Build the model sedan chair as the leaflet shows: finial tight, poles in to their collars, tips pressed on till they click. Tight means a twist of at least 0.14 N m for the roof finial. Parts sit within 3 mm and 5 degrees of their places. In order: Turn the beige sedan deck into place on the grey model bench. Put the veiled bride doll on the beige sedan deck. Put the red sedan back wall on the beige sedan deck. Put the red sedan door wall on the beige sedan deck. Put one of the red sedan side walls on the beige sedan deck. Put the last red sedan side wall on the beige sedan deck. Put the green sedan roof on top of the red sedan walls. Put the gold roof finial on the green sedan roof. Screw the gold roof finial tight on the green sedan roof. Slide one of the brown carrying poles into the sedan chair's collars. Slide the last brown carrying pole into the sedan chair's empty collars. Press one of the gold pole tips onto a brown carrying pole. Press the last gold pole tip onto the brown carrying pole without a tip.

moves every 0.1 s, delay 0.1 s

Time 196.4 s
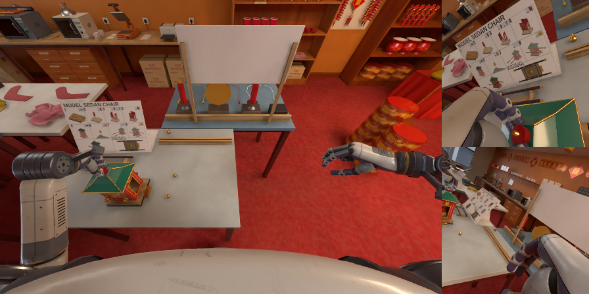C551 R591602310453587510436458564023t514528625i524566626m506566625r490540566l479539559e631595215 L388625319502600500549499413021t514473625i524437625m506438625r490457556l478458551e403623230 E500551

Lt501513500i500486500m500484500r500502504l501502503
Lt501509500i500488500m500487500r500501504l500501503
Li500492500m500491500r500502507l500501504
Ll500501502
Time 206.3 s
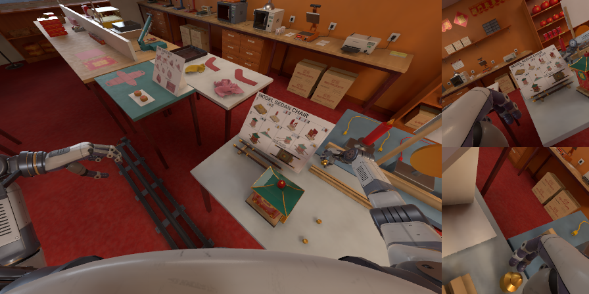C551 R651677365500600500521500598043t515517625i524576626m506576626r490540566l479539559e618604268 L416602308547587511437542435046t515484624i524423625m506423625r490459566l478461560e398620230 E500551

Rt500506500i500494500m500495500
hold
Rt500506500i500494500m500495500
Rt500505500i500494500m500494500
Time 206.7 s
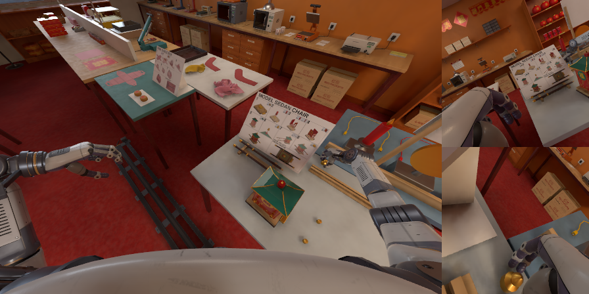C551 R651678365501600500521500598036t515521625i524572626m506573626r490540566l479539559e618604268 L416602308547587511437542435046t515484624i524423625m506423625r490459566l478461560e398620230 E500551

Rt500505500i500494500m500495500
Rt500505500i500494500m500494500
Rt500505500i500494500m500494500
Rt500501500i500499500m500494500
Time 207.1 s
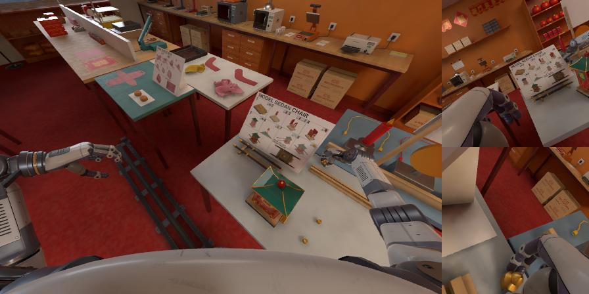C551 R651678365501600500521500598024t515527625i524565626m506566626r490540566l479539559e618604268 L416602308547587511437542435046t515484624i524423625m506423625r490459566l478461560e398620230 E500551

Rm500494499
R500500500t500505499i499496499m500499499
Rt500511497i499493498m500498498r500500498l500500499
Ri499495499m500499499r500500497l501500497
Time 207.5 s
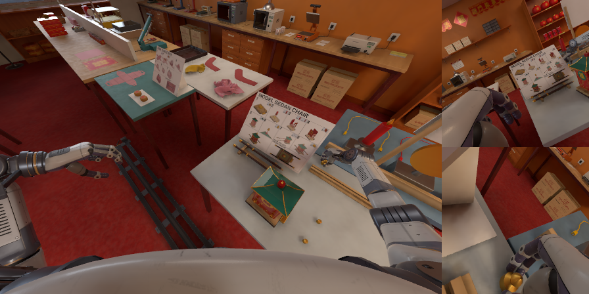C551 R651677365501600500521500598021t515527625i524563626m506562626r490540566l479539559e618604268 L416602308547587511437542435046t515484624i524423625m506423625r490459566l478461560e398620230 E500551

Ri499495499m500497499
Rt502510498i499494499m500496499r500500497
Ri499493498r500500497l500500498
Rl500500498
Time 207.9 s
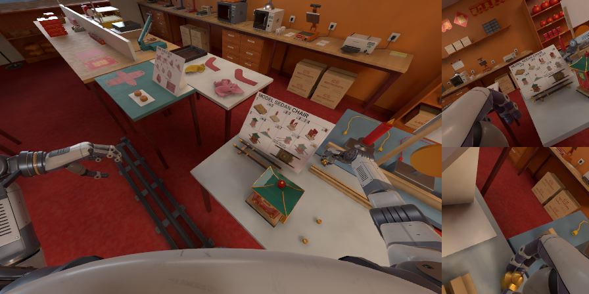C551 R651677365501600500521500598020t515528624i524564626m506563626r490540563l479539557e618604268 L416602308547587511437542435046t515484624i524423625m506423625r490459566l478461560e398620230 E500551

Rm500496498r500500497l500500498
Rt501511497r500500497l500501498
R500498500l500501498 L500498500
R500492500r499501497l500501498e499492501 L500492500e500492500
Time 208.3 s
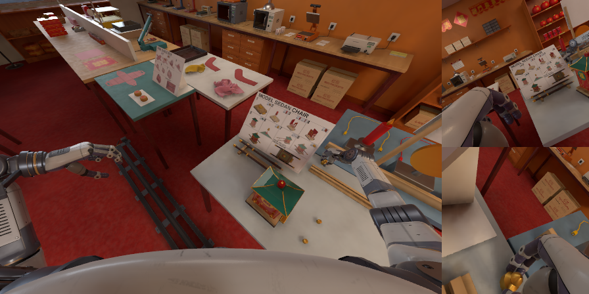C551 R651677365501600500521500598020t515528625i524563626m506563625r491540559l479540554e618604268 L416602308547587511437542435046t515484624i524423625m506423625r490459566l478461560e398620230 E500551

R500483500i499493498l500501498e499483501 L500483500e500483500
R500475500t502512497e500476501 L500475500e500476500
R500471500r500501499l500501499e502475498 L500471499e498474501
R500472500m500495499e502476498 L500472500e498475501
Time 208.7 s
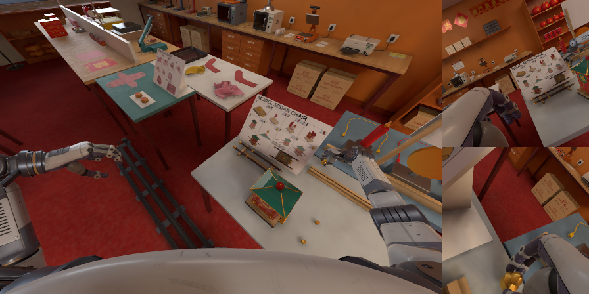C551 R651677365501600500521500598020t515528624i524563626m506563625r490541557l478541552e618604268 L416602308547587511437542435046t515484624i524423625m506423625r490459566l478461560e398620230 E500551

R500475500r500502499e501476499 L500475500e499476501
R500477500e500477500 L500477500e500477500
R500478500t502513497i499492498m499495498e500477500 L500478500e501478500
R500480500e498478502 L500481500e502479499
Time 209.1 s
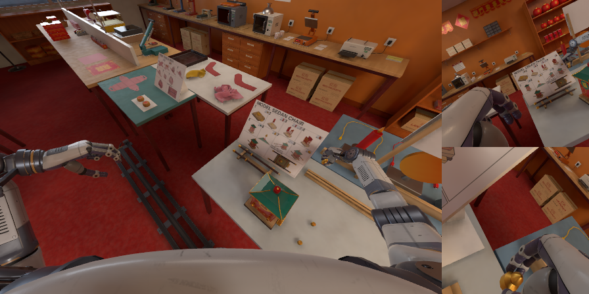C551 R651676365501600500521500598020t515528624i524563626m507562626r490543556l478542551e619604268 L416600308547587511437542435046t515484624i524423625m506423625r490459566l478461560e397619231 E500551

R500487500e497482503 L500487500e503482497
Le502491497
hold
hold
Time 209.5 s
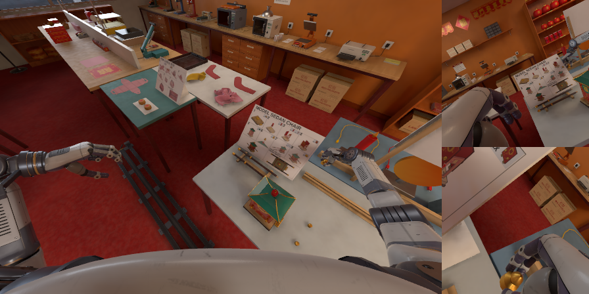C551 R651678365500600500521500598019t515528625i524563626m506562625r490543556l478542551e618604269 L416602308547587511437542435046t515484624i524423625m506423625r490459566l478461560e398620230 E500551

R500499500
hold
hold
B502502495
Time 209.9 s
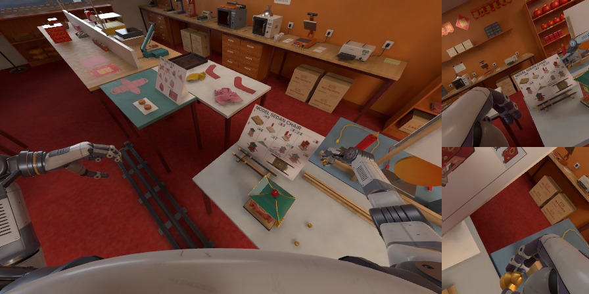C551 R651677365501600500521500598019t515528625i524563626m506562625r490543556l478542551e618604268 L416602308547587511437542435046t515484624i524423625m506423625r490459566l478461560e398620230 E500551

B506506485
B511511473
B516517461
B520522451
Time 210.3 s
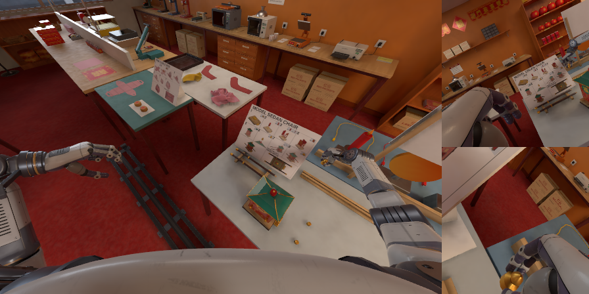C551 R651677365500600500521500598019t515528625i524563626m506562625r490543556l478542551e618604269 L416602309547587511437542435046t515484624i524423625m506423625r490459566l478461560e397620231 E500551

B524527441
B526532433
B527537427
B526540423
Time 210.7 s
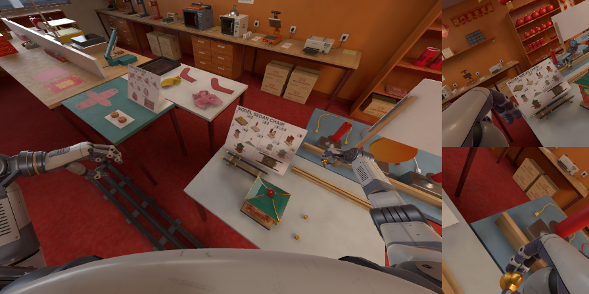C551 R651677365500600500521500598019t515528625i524563626m506562625r490543556l478542551e617604267 L416602308547587511437542435046t515484624i524423625m506423625r490459566l478461560e396620234 E500551

B525543420
B523546418
B520546419
B517545422
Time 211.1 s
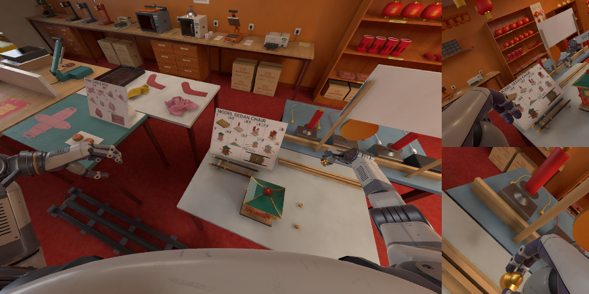C551 R651677365500600500521500598019t515528625i524563626m506562625r490543556l478542551e618604268 L416602308547587511437542435046t515484624i524423625m506423625r490459566l478461560e397620230 E500551

B513543426
B509540433
B506535441
B504530450
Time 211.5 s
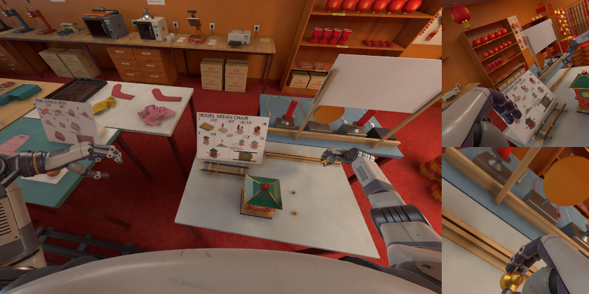C552 R651677364501600500521500598019t515528625i524563626m506562625r490543556l478542551e618604268 L416602308547587510437542435046t515484624i524423625m506423625r490459566l478461560e398620230 E500551

Rt501512497i498491497 B502523460
B501516471
B500509483
hold
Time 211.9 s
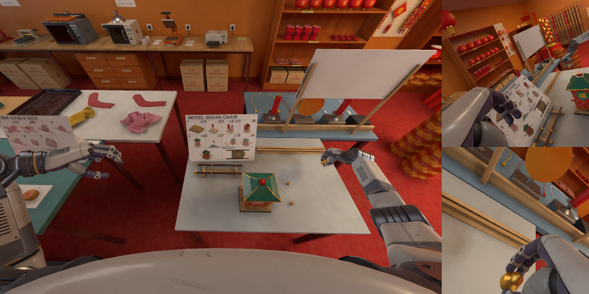C551 R651677365501600500521500598019t515528625i524563626m506562625r490543556l478542551e619604268 L416602308547587511437542435046t515484624i524423625m506423625r490459566l478461560e398620230 E500551

hold
hold
hold
hold
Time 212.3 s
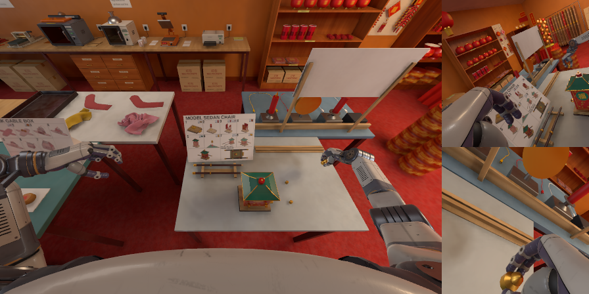C551 R651677365500600500521500598019t515528625i524563626m506562625r490543556l478542551e618604269 L416602309547587511437542435046t515484624i524423625m506423625r490459566l478461560e397620230 E500551

hold
hold
R500500500
hold
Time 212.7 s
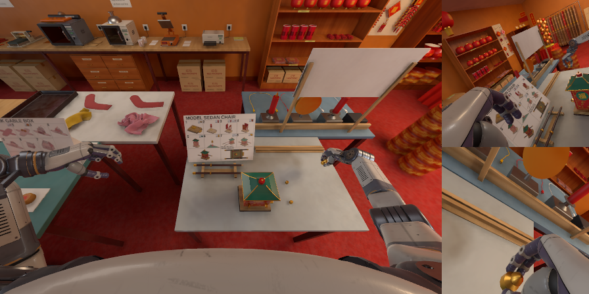C551 R651677365501600500521500598019t515528625i524563626m506562625r490543556l478542551e618604269 L416602308547587511437542435046t515484624i524423625m506423625r490459566l478461560e398620230 E500551

hold
hold
R491486490
R481472479
R473460470
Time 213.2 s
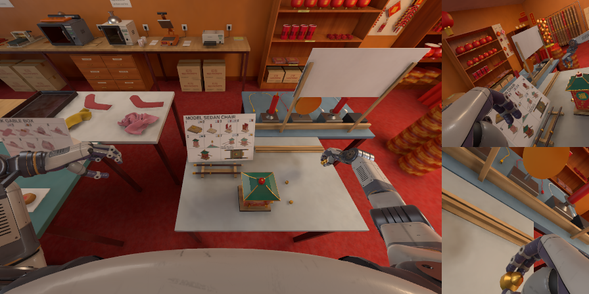C552 R650676364500600500521500598019t515528625i524563626m506562625r490543556l478542551e619604266 L416602308547587511437542435046t515484624i524423625m506423625r490459566l478461560e398620230 E500551

R468455466
R466452464
R464452464
R464453465499498501500
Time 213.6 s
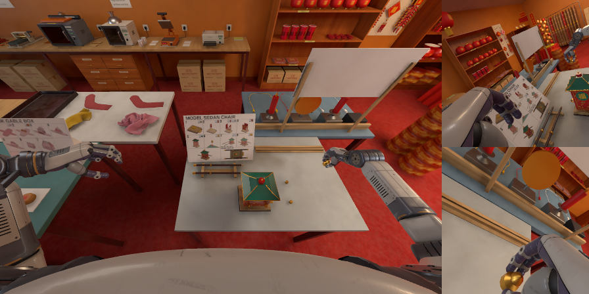C551 R639660352501600501522499598019t515528625i524563626m506562625r490543556l478542551e630599246 L416602309547587511437542435046t515484624i524423625m506423625r490459566l478461560e398620230 E500551

R463456465499494501500
R464461467499489501500e516467472
R464467470499482501500e514467476
R466474475499476501500e511471482
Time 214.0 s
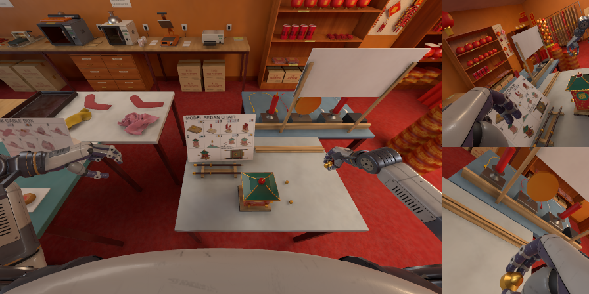C551 R626643338501600501515499599019t515528625i524563626m506562625r490543556l478542551e638587233 L416602308547587511437542435046t515484624i524423625m506423625r490459566l478461560e398620230 E500551

R467481479499471501500
R468487481499468500500
R467491482500467500500
R466494483500467501500
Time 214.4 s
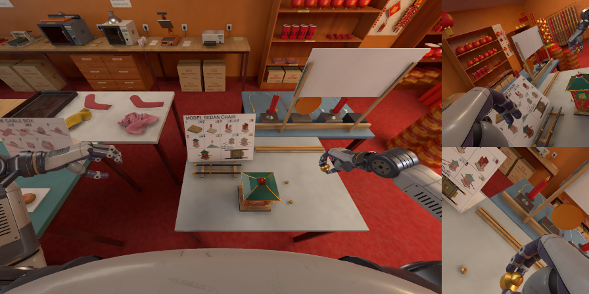C551 R613634329501600500480500598019t515528625i524563626m506562625r490543556l478542551e641577227 L416602308547587511437542435046t515484624i524423625m506423625r490459566l478461560e398620230 E500551

R466496484500466501500
R466497486500466501500
R465499486500466501500
R464500488499467501500t500512497m501497498
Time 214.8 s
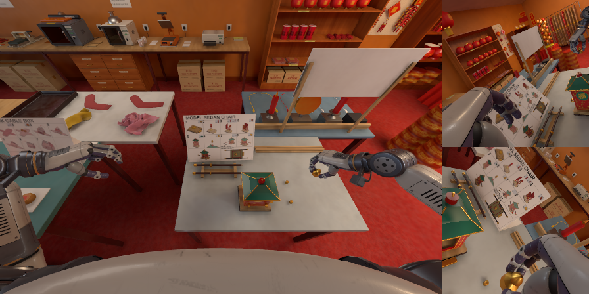C551 R600633323501600501439500579019t515528625i524563626m506562625r490543556l478542551e643573228 L416602309547587511437542435046t515484624i524423625m506423625r490459566l478461560e398620230 E500551

R465500489499468500500e502495524
R466499491500469500500e495519521
R464500493500468501500
R462500495500467501500
